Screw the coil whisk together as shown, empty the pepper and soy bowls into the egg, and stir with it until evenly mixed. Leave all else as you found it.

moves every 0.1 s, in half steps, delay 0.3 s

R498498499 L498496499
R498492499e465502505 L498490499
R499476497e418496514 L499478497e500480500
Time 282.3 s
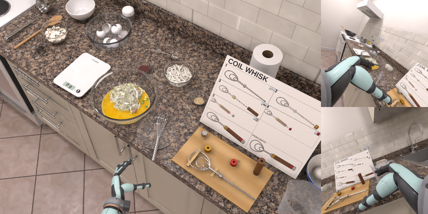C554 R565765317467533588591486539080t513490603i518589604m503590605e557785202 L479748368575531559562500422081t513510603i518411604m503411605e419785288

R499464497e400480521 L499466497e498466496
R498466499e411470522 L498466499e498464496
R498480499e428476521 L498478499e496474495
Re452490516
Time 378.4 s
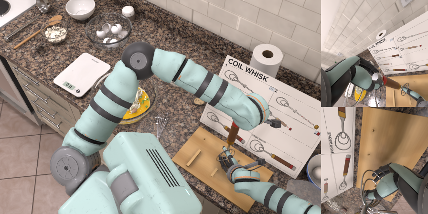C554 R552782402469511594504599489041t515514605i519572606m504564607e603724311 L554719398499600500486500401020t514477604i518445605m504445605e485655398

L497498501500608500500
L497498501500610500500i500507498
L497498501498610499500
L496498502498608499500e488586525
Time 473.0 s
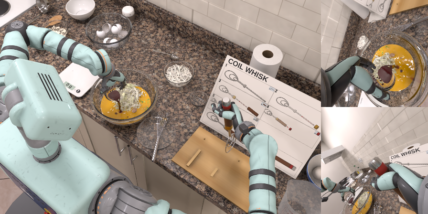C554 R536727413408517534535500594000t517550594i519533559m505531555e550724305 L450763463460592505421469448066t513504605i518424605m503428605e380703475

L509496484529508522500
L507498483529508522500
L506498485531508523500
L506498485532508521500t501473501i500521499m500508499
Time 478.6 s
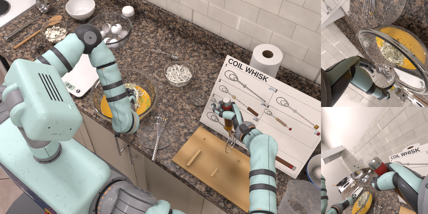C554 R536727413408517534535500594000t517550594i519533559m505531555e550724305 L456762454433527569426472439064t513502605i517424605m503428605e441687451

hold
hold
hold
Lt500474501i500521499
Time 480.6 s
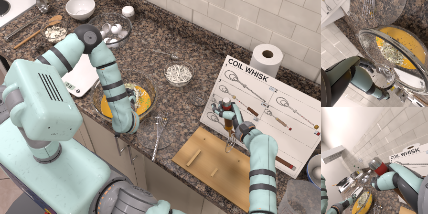C554 R536727413408517534535500594000t517550594i519533559m505531555e550724305 L456762454433527569426472439064t512502605i518424605m503428605e441687451

hold
hold
hold
hold
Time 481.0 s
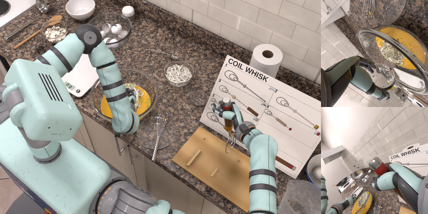C554 R536727413408517534535500594000t517550594i519533559m505531555e550724305 L456762454433527569426472439064t512502605i518424605m503428605e441687451

hold
hold
hold
hold
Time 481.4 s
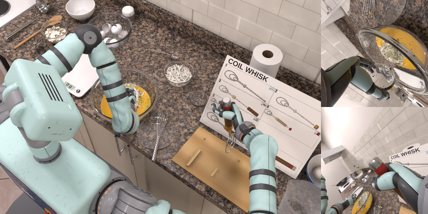C554 R536727413408517534535500594000t517550594i519533559m505531555e550724305 L456762454433527569426472439064t512502605i518424605m503428605e441687451

hold
hold
hold
hold
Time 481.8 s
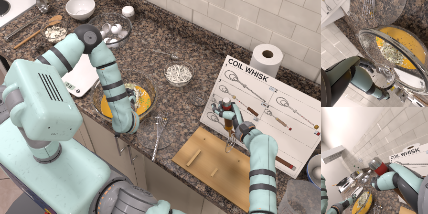C554 R536727413408517534535500594000t517550594i519533559m505531555e550724305 L456762454433527569426472439064t512502605i518424605m503428605e441687451

hold
hold
hold
hold
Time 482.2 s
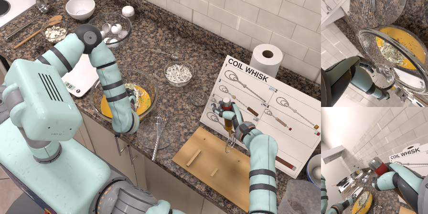C554 R536727413408517534535500594000t517550594i519533559m505531555e550724305 L456762454433527569426472439064t512502605i518424605m503428605e441687451

hold
hold
hold
hold
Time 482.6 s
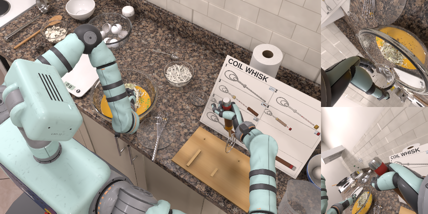C554 R536727413408517534535500594000t517550594i519533559m505531555e550724305 L456762454433527569426472439064t512502605i518424605m503428605e441687451

hold
hold
hold
hold
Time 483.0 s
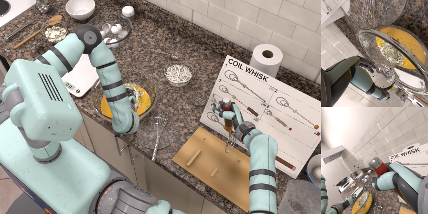C554 R536727413408517534535500594000t517550594i519533559m505531555e550724305 L456762454433527569426472439064t512502605i518424605m503428605e441687451

L492492509479494488500e449512549
L489486519457488475500e392522590
L483486525451486469500e370528593
L480492526452486467500
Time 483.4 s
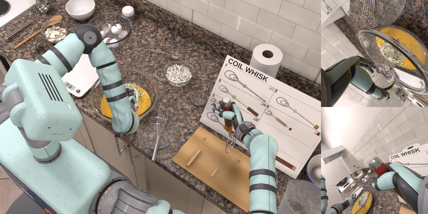C554 R536727413408517534535500594000t517550594i519533559m505531555e550724305 L456762454433527569426472439064t512502605i518424605m503428605e441687451

L480492526450486466500
L481494521453486466500
L480498518454488464500
L479500520455488462500
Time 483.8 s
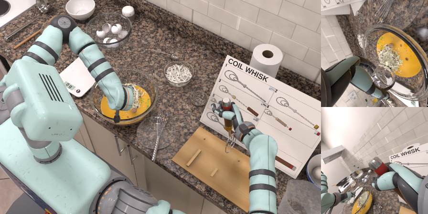C554 R536727413408517534535500594000t517550594i519533559m505531555e550725305 L454761458436562547425467442064t512502605i518424605m503428605e415693469

L479504520455486462500
L478508517456486460500
L477506516457488459500
L480502518458488457500
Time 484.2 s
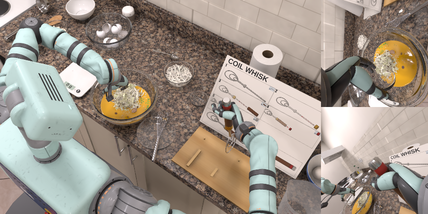C554 R536727413408517534535500594000t517550594i519533559m505531555e550724305 L451762461451585518422466447064t512502605i518424605m503428605e387701475

L494496531466484459500
L509492549474482464500
L524490570481480468500t503475501
L535490587487478471500
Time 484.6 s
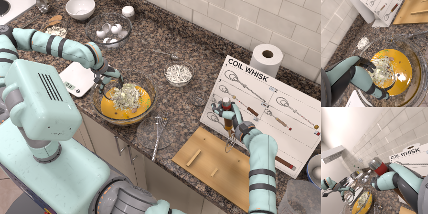C554 R536727413408517534535500594000t517550594i519533559m505531555e550724305 L448764464482596480418474449064t512502605i518424605m503428605e363706472

L539490592490476473500
L541490593490476473500
L539490592490476473500
L539490592492476474500
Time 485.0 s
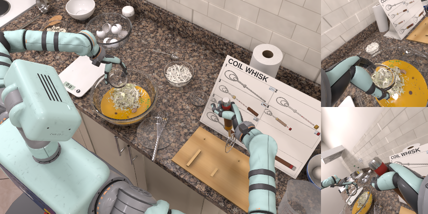C554 R536727413408517534535500594000t517550594i519533559m505531555e550724305 L454763479509593464421485441064t513502605i518424605m503428605e358709470

L539490592492474474500
L538494589492476474500
L534508577493478475500
L528524563495482481500
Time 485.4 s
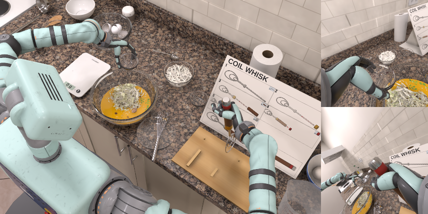C554 R536727413408517534535500594000t517550594i519533559m505531555e550724305 L462761497529587460429492430064t513502605i518424605m503428605e365716471

L519548543498486487500
L511570525500490493500t501475501
L504584509
L499590502501498498500
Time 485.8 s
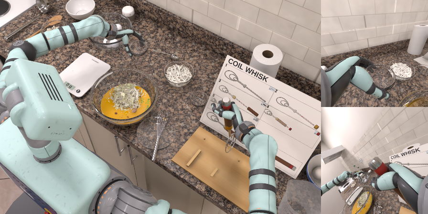C554 R536727413408517534535500594000t517550594i519533559m505531555e550724305 L472763517551576461441499419064t513502605i518424605m503428605e376724472

L498582499
L499570497
L499554497
L499540497
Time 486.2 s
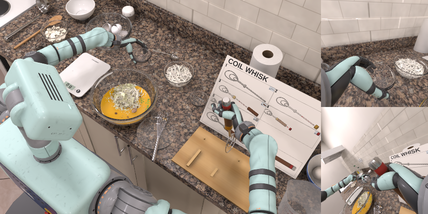C554 R536727413408517534535500594000t517550594i519533559m505531555e550724305 L474778520555575463444500417064t513502605i518424605m503428605e383736469

L498526499
L497516498
L498506496
hold
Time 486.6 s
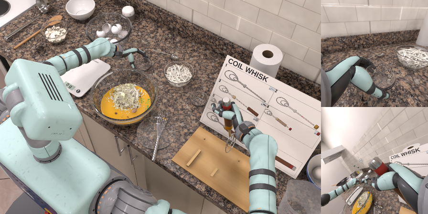C554 R536727413408517534535500594000t517550594i519533559m505531555e550724305 L474794520556574463444500417064t513502605i518424605m503428605e389743465

hold
hold
hold
Lt500475501
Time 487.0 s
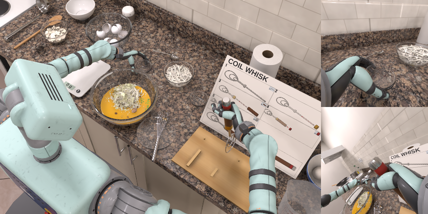C554 R536727413408517534535500594000t517550594i519533559m505531555e550724305 L474796520556574463444500417064t513502605i518424605m503428605e390744464

L497494501
hold
hold
hold
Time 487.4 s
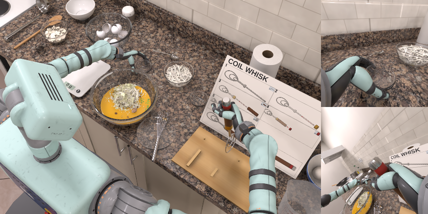C554 R536727413408517534535500594000t517550594i519533559m505531555e550724305 L474796520556574463445500417064t513502605i518424605m503428605e390744464

hold
hold
Lt502480501i500517500m500506499
Lt501492501i500507501m500502500
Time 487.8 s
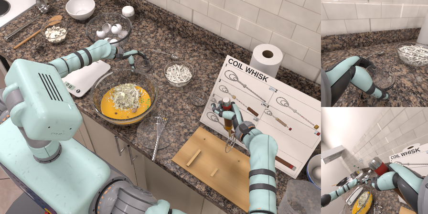C554 R536727413408517534535500594000t517550594i519533559m505531555e550724305 L474796521556574463445500417064t512502605i518424605m503428605e390744465

Lt500501500i500499500m500499500
hold
Lt500501501i500499500m500498500
Lt500500501i500499500m500498500
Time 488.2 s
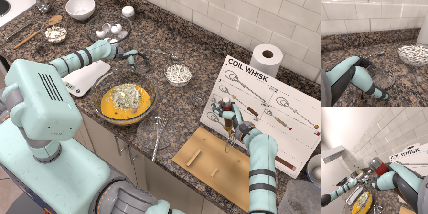C554 R536727413408517534535500594000t517550594i519533559m505531555e550724305 L474796521556574463445500417065t512503604i518423605m503428605e390744465

Lt500502500i500495500m500494500
Lt501508496i499490499m500482499
Lt500513493i499485496m501478496
Lt501512493m501485497
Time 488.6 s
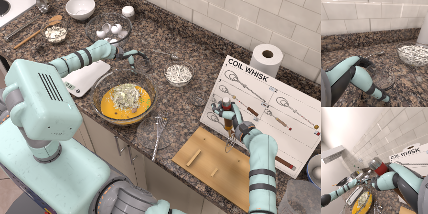C554 R536727413408517534535500594000t517550594i519533559m505531555e550724305 L474796521556574463445500417073t511508604i518419604m503425605e390744465

Lt501504497i500496498m500495498
Lt502498501i500501500m500501500
Lt499494503
Lt501496503i500502501
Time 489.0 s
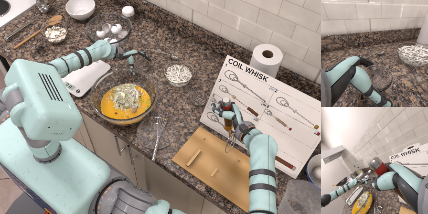C554 R536727413408517534535500594000t517550594i519533559m505531555e550724305 L474796521556574463445500417081t512519599i517405601m504405603e390744465

hold
hold
Lt500499500
hold
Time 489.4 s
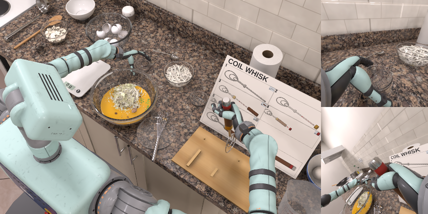C554 R536727413408517534535500594000t517550594i519533559m505531555e550724305 L474796521556574463445500417081t512515600i517406602m503406603e390744465

R493494500 L497494498t499500500
R464480514501498505500e500514516 L496476500
R429462530503496511500e498532531 L492454502
R413454538503494511500e497538545 L485442503
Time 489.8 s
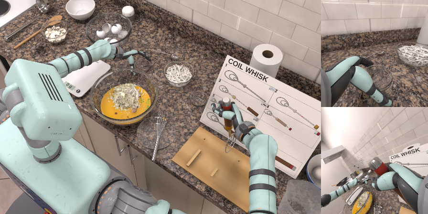C554 R536727413408517534535500594000t517550594i519533559m505531555e550724305 L474796521556574463445500417081t513514601i517407602m503406603e390744465

R411452538502494513500e498536552 L477440503498504499500
R411454541504496514500 L469438501498508499500
R411456541505496512500 L463436499499510497500
R411460538503498511500 L455434497498512496500
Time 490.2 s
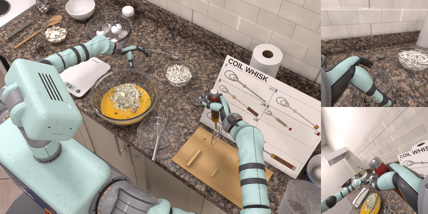C554 R524721419406510532532501595000t517550594i519533559m505531555e550730311 L473788521556575464445500417081t513515601i517407602m503406603e385740467

R411466538502500508500 L450434494497514498500
R408472539501500505500 L449434496497514498500
R407476541500502504500 L449434496496516495500
R404482541 L447434495496516495500e472468504
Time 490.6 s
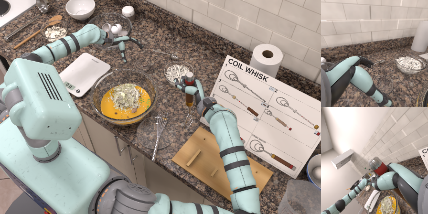C554 R507713427404501529529501596000t517550594i519533559m505531555e551731323 L466777522554574460440500420081t513515601i517407602m504406603e376734469

R405486540500504500500e500344592 L447434495497516498500
R408490539499506497500e477354600 L447434495497516498500
R410496540497508494500e456382604 L447434495497514498500e493484505
R409496542498510492500e442408603 L450432494498514496500e486470504
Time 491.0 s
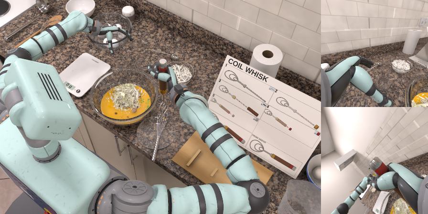C554 R483707438404496528528502596000t517550594i519533559m505531555e554713340 L454761521551572452431500428081t513515601i517407602m504406603e368728469

R409500542497510494500e434428598 L451436492498516496500
R413506538497508494500e429450590 L450434494497516498500e495476504
R420510534498508492500e429464579 L452434495497514498500e502488504
R432520530498508492500e433480567 L471460495498510499500e506496501
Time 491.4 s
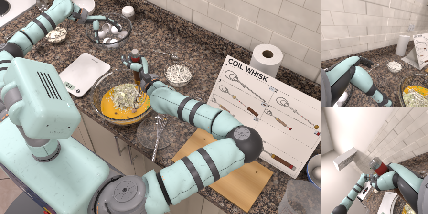C554 R463706448405497532532501595000t518550594i519533559m505531555e546689362 L443747520546570445423500436081t513515601i517407602m504406603e363721469

R445532523498506492500e443494555 L491484495e510500503
R460548516496504491500e456512544 L500494496
R472558509496502491500e465522535
R480564507497502489500e467528532
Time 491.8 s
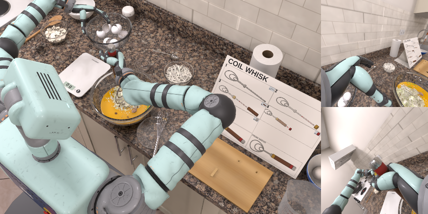C554 R445709456407502536536502593000t518550594i519533559m505531555e531682379 L433735520542568440418500443081t513515601i517407602m504406603e361718470

R484564504497502489500e476530525
R488542500497500494500e484522516
R495512497498500496500e492506507
Re494496503
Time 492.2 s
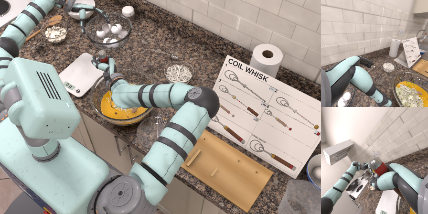C554 R437722460408508537538501593000t518550594i519533559m505531555e523687388 L433735520541568440417500444081t513515601i517407602m504406603e362718470

hold
hold
hold
hold
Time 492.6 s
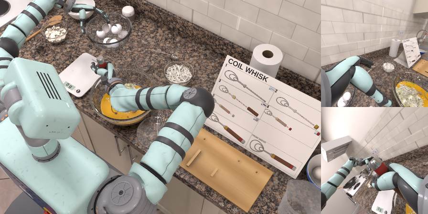C554 R436728460408511537538502593000t518550594i519533559m505531555e522690390 L433735520541568439417500444081t513515601i517407602m504406603e361718470

R502496497 L501496494
hold
R502496497
hold
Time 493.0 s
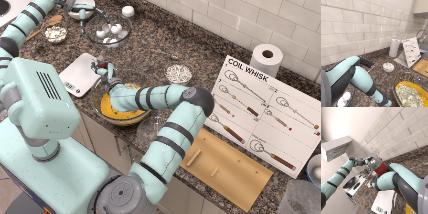C554 R436728460408511537538502593000t518550594i519533559m505531555e521689390 L433735520541568439417500444081t513515601i517407602m504406603e362717470

hold
hold
hold
hold
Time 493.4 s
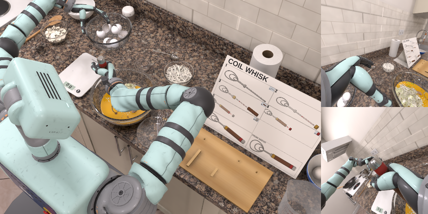C554 R436728460408512537538502593000t518550594i519533559m505531555e522689389 L433735519541568439417500444081t513515601i517407602m504406603e361718470

hold
hold
hold
hold
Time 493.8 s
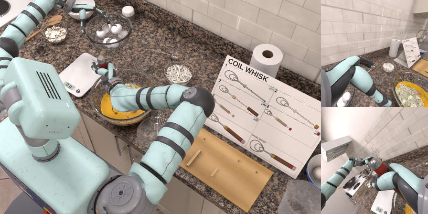C554 R436728461408512537538502593000t518550594i519533559m505531555e522689389 L433735519541568439417500444081t513515601i517407602m504406603e361718470

hold
hold
hold
hold
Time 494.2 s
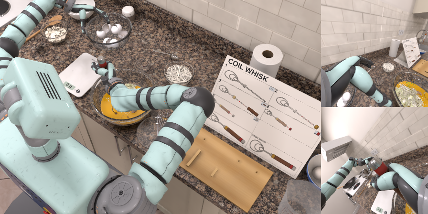C554 R436728461408512537538502593000t518550594i519533559m505531555e522689389 L433735519541568439417500444081t513515601i517407602m504406603e361718470

hold
hold
hold
hold
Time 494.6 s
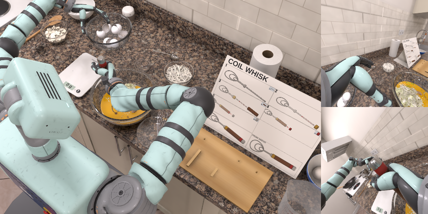C554 R436728461408512537538502593000t518550594i519533559m505531555e522689389 L433735519541568439417500444081t513515601i517407602m504406603e361718470

hold
hold
hold
hold
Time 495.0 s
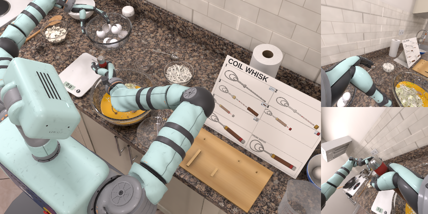C554 R436728461408512537538502593000t518550594i519533559m505531555e522689389 L433735519541568439417500444081t513515601i517407602m504406603e361718470

hold
hold
hold
hold
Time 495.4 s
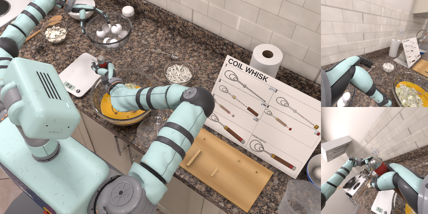C554 R436728461408512537538502593000t518550594i519533559m505531555e522689389 L433735519541568439417500444081t513515601i517407602m504406603e361718470

hold
hold
hold
hold
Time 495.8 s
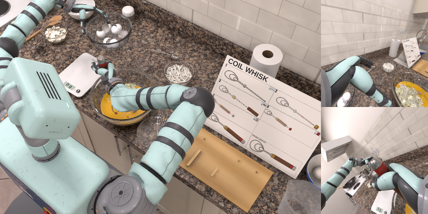C554 R436728461408512537538502593000t518550594i519533559m505531555e522689389 L433735519541568439417500444081t513515601i517407602m504406603e361718470

hold
hold
hold
hold
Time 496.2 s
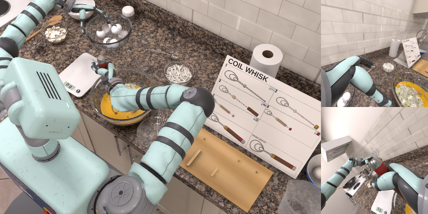C554 R436728461408512537538502593000t518550594i519533559m505531555e522689389 L433735519541568439417500444081t513515601i517407602m504406603e361718470

hold
hold
hold
hold
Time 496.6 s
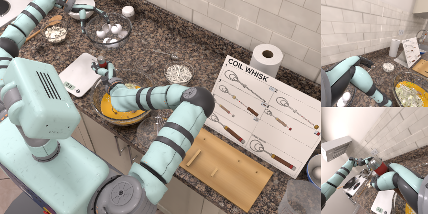C554 R436728461408512537538502593000t518550594i519533559m505531555e522689389 L433735519541568439417500444081t513515601i517407602m504406603e361718470

hold
hold
hold
R500500496
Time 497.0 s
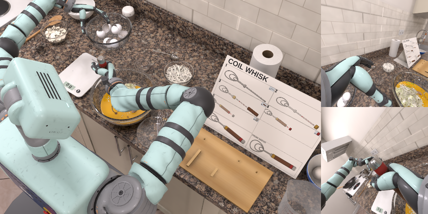C554 R436728461408512537538502593000t518550594i519533559m505531555e522689389 L433735519541568439417500444081t513515601i517407602m504406603e361718470

R500522496
R500546496
R500556496 L502498497
R505554496
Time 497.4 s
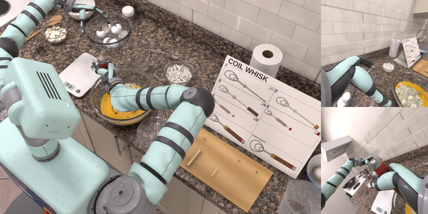C554 R436728460408512537538502593000t518550594i519533559m505531555e522690390 L433735519541568439417500444081t513515601i517407602m504406603e361718470

R519532490
R535506483
R546498485
R550496494e530502476
